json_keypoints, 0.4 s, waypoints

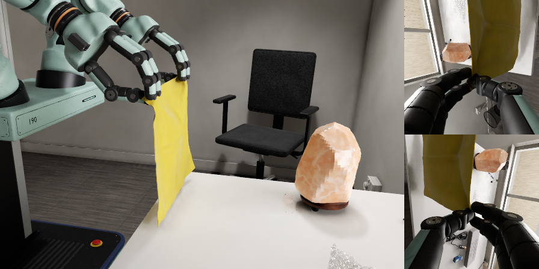R 601 -396 1012, 77 4 -64, 64 3 77, 0, tips 0 -7 178, 15 8 179, -15 7 179. L 600 -170 1012, 77 -5 -64, -64 3 -77, 0, tips 0 7 177, 15 -8 179, -15 -8 179. Camera 836 -1018 1138, -19 93 -30, 98 21 2
{"right": {"points": [508.7, -400.3, 1089.5, 594.1, -396.5, 1004.7, 606.9, -395.8, 1020.0], "thumb": [0.0, -7.1, 177.6], "index": [15.2, 8.0, 178.9], "middle": [-15.2, 7.1, 179.4]}, "left": {"points": [507.9, -164.6, 1089.1, 593.4, -169.7, 1004.5, 606.2, -170.4, 1019.9], "thumb": [0.0, 6.9, 177.4], "index": [15.2, -7.9, 179.1], "middle": [-15.2, -8.3, 178.9]}}

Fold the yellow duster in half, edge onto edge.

{"right": {"points": [508.5, -400.2, 1089.6, 593.9, -396.4, 1004.8, 606.8, -395.7, 1020.1], "thumb": [0.0, 5.6, 172.0], "index": [15.2, -1.3, 174.6], "middle": [-15.2, -3.8, 174.7]}, "left": {"points": [507.8, -164.5, 1089.0, 593.3, -169.6, 1004.4, 606.2, -170.3, 1019.8], "thumb": [0.0, -6.0, 171.5], "index": [15.2, 3.0, 174.8], "middle": [-15.2, 1.9, 174.6]}}
